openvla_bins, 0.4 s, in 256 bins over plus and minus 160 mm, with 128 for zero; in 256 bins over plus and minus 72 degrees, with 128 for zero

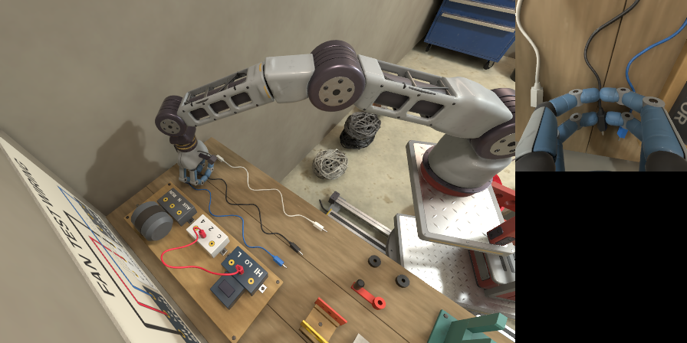R -182 17 810, 9 61 79, -45 73 -51, 0, tips 18 -8 131, 18 6 131, -18 13 129, -18 -12 129. Base. Camera 655, -5 -59 -80

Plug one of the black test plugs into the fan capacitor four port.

128 122 120 128 128 128 1 128 128 128 128 128 128 128 127 128 128 128 128 128 128 128
